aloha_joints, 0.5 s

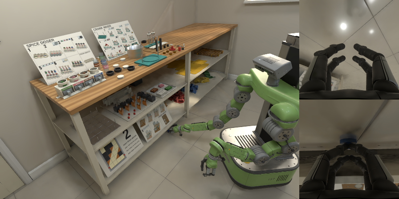R joints 25 13 7 49 117 23 150, 599 -521 36, 61 -61 -51, 71 71 0, 0, tips 18 -7 146, 18 5 146, -18 6 146, -18 -6 146. L joints 1 -35 84 74 58 -146 -32, 461 202 284, 20 0 -98, -1 100 0, 20, tips 18 18 146, 18 -18 146, -18 -17 146, -18 17 146. Torso joints 28. Base. Camera 782 896 1333, 0 -85 -53, -99 5 -9
[0.013, -0.605, 1.467, 1.288, 1.020, -2.540, -0.559, 0.16, 0.018, 0.018, 0.146, 0.018, -0.018, 0.146, -0.018, -0.017, 0.146, -0.018, 0.017, 0.146, 0.438, 0.232, 0.126, 0.851, 2.034, 0.407, 2.625, 0.00, 0.018, -0.007, 0.146, 0.018, 0.005, 0.146, -0.018, 0.006, 0.146, -0.018, -0.006, 0.146, 0.028, 0.000, 0.000, 0.000]

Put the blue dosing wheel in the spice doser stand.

[0.013, -0.604, 1.468, 1.287, 1.020, -2.541, -0.558, 0.16, 0.018, 0.018, 0.146, 0.018, -0.018, 0.146, -0.018, -0.017, 0.146, -0.018, 0.018, 0.146, 0.427, 0.117, 0.247, 0.888, 2.206, 0.483, 2.421, 0.00, 0.018, 0.004, 0.142, 0.018, -0.010, 0.139, -0.018, -0.010, 0.140, -0.018, 0.010, 0.139, 0.028, 0.000, 0.000, 0.000]
